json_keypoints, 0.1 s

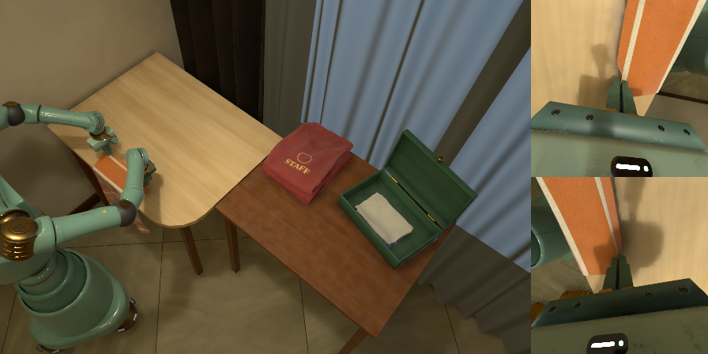R 526 -95 43, 0 9 -100, 100 0 0, 2. L 525 156 42, 0 -3 -100, -100 0 0, 2. Base. Camera 125 -1100 1615, 41 34 -84, 66 -75 2
{"right": {"points": [526.7, -106.6, 162.2, 515.3, -95.3, 42.8, 537.4, -95.2, 42.7]}, "left": {"points": [525.0, 159.5, 161.8, 513.6, 155.6, 41.9, 535.9, 155.6, 41.8]}, "base": [0.0, 0.0, 0.000]}

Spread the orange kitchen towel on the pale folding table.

{"right": {"points": [527.4, -107.7, 162.5, 515.0, -97.0, 43.0, 539.1, -97.0, 42.9]}, "left": {"points": [525.7, 160.0, 162.4, 515.5, 156.5, 42.5, 535.5, 156.6, 42.4]}, "base": [11.0, 0.0, 0.000]}
